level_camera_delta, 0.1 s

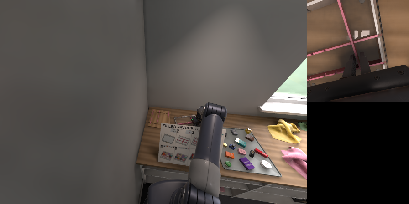R 402 808 607, -2 100 9, 99 0 14, 13. Base. Camera 825, 0 64 77, 100 0 0

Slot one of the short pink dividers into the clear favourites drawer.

R499495500500500500505 B500500500
